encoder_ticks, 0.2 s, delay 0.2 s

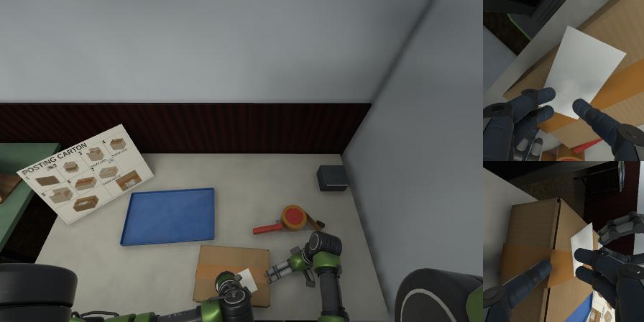R joints 9 -23 101 17 -89 -123, 232 -107 127, -33 80 -50, -19 46 87, 26, tips 0 -22 145, 12 21 147, -12 21 147. L joints -79 -26 116 -37 -99 -57, 196 9 152, 10 -22 -97, 74 67 -8, 20, tips 0 19 145, 12 -18 147, -12 -18 146. Torso joints 783. Base. Head 0 55. Camera 103 1 1018, 57 0 -82, 0 -100 0
2148,1785,3202,2241,1033,649,26,0,-22,145,12,21,147,-12,21,147,1149,1757,3366,1630,921,1403,20,0,19,145,12,-18,147,-12,-18,146,783,0,0,2048,2049,2674

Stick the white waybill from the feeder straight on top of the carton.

2150,1781,3201,2240,1036,642,26,0,-22,145,12,21,147,-12,21,147,1160,1766,3359,1626,919,1353,30,0,26,145,12,-25,147,-12,-25,146,783,0,0,2048,2050,2674
